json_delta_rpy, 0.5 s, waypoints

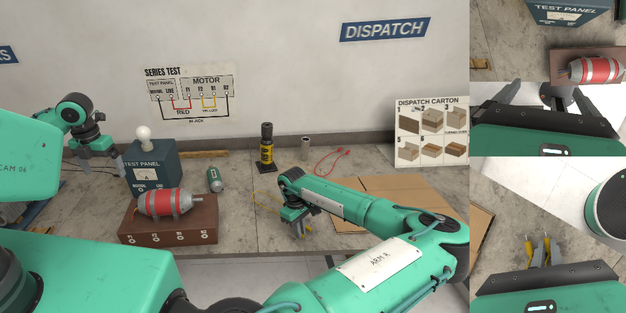R 542 -368 15, -16 -20 -97, -76 65 0, 12. L 488 245 273, 0 0 -100, 0 -100 0, 110. Base. Camera -16 -287 720, 80 18 -57, 18 -98 -6

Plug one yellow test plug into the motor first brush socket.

{"right": {"position": {"x": -4.2, "y": 7.1, "z": 50.4}, "rotation": {"roll": 0.1, "pitch": -0.1, "yaw": 7.6}, "grip": 0.00}, "left": {"position": {"x": 0.0, "y": 0.2, "z": 0.0}}, "base": {"forward": -0.2, "left": 0.1, "turn_left": 0.0}}
